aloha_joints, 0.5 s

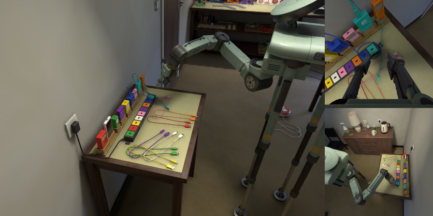R joints 41 106 -80 112 83 -87 -79, 753 123 135, 44 -4 -90, -43 -89 -17, 44. Torso joints 603. Base. Camera 200 1275 872, 35 -73 -58, -90 -43 0
[0.718, 1.858, -1.401, 1.961, 1.450, -1.523, -1.376, 0.37, 0.603, 0.000, 0.000, 0.000]

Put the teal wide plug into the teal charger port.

[0.620, 1.783, -1.424, 1.769, 1.696, -1.623, -1.335, 0.37, 0.604, 0.000, 0.000, 0.000]
